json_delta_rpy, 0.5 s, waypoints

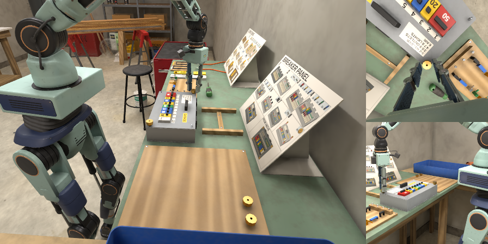R 435 358 92, -1 -1 -100, -91 41 0, 34. Base. Camera 580 -583 486, -17 83 -53, 98 21 1

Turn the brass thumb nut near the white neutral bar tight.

{"arm": {"position": {"x": 0.2, "y": -0.1, "z": -0.8}, "rotation": {"roll": 0.3, "pitch": 0.1, "yaw": 67.3}}}
